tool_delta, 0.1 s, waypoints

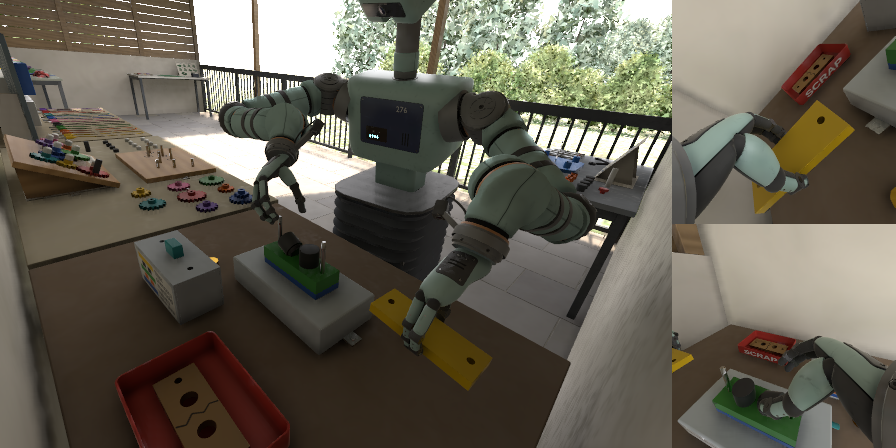R -71 237 517, 47 74 -48, -71 0 -70, 50, tips 13 8 104, 20 70 105, 5 71 106. L 139 297 306, -1 100 0, 70 1 71, 49, tips 13 -9 104, 20 -70 105, 6 -71 105. Base. Camera 1185, 3 44 90, 100 -7 0

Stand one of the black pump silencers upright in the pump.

R491498512500501500499t500500500i500500500m500500500 L500500500500500500485t501483498i499509500m500509499 B500500500
